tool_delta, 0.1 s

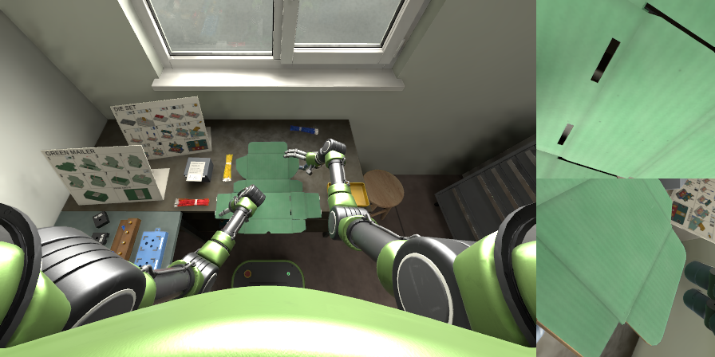R 114 832 540, -84 47 28, -45 -88 13, 90, tips 0 -55 145, 12 52 147, -12 52 147. L -144 947 343, -9 95 29, -91 4 -42, 126, tips 0 99 130, 12 -100 130, -12 -97 132. Base. Head 0 62. Camera 1700, 0 88 47, 100 0 0

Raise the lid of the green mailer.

R536530479497508486499t500502501i500500500m500500500 L504502508498498500500t500498501i500503502m500498499 B500500500
